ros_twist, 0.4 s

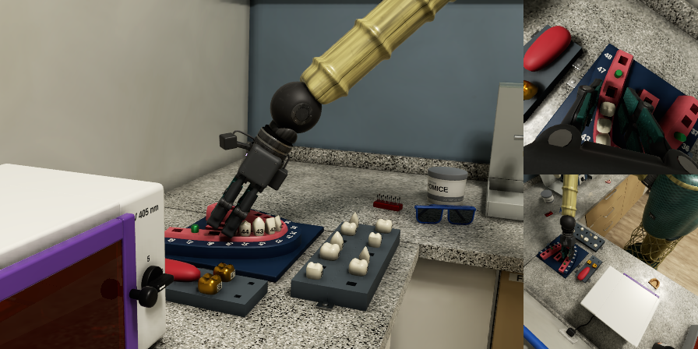R 832 -89 72, 38 33 -86, 65 -76 0, 38. Base. Camera 117 578 380, 67 -71 -23, -72 -69 2

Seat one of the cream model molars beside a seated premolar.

twist: {linear: {x: -0.024, y: -0.008, z: 0.084}, angular: {x: 0.00, y: 0.00, z: 0.17}}
gripper: {position: 0.038}
cmd_vel: {linear: {x: 0.000, y: 0.000}, angular: {z: 0.000}}
